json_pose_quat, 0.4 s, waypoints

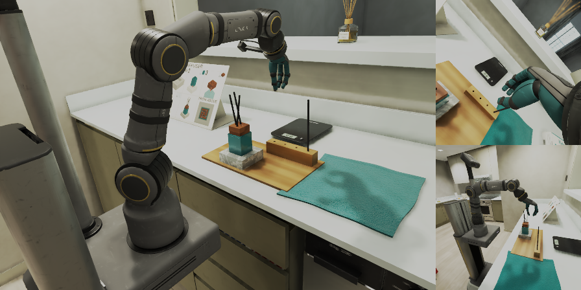R 538 -18 1182, 0 7 -100, 99 10 1, 15, tips 13 25 105, 18 53 106, 3 53 105. Base. Camera -208 -547 1416, 61 67 -42, 71 -70 -9
{"arm": {"position": [0.538, -0.018, 1.182], "rotation": [0.025, -0.668, -0.743, -0.028], "gripper": 0.015, "thumb": [0.013, 0.025, 0.105], "index": [0.018, 0.053, 0.106], "middle": [0.003, 0.053, 0.105]}, "base": [0.000, 0.000, 0.000]}

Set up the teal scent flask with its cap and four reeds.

{"arm": {"position": [0.588, -0.088, 1.161], "rotation": [0.000, -0.674, -0.739, 0.000], "index": [0.017, 0.054, 0.106]}}
